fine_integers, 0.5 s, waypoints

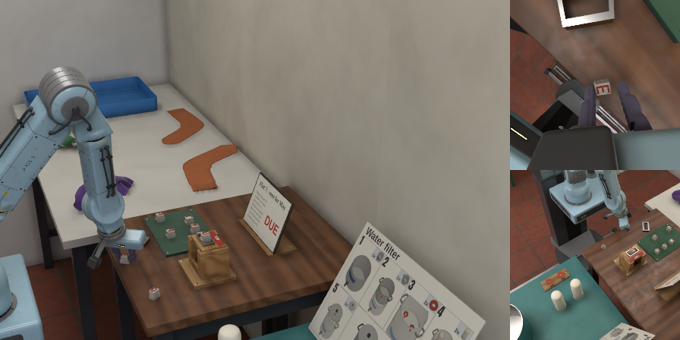R 410 86 25, 20 31 -93, 83 -56 -1, 30. Base. Camera 96 -1497 991, 36 83 -42, 91 -41 -1
40951,8586,2499,-25816,-13663,-4887,2975,0,0,0

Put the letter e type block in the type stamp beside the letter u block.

41053,8542,2590,-25751,-13622,-4966,1375,1,-18,0
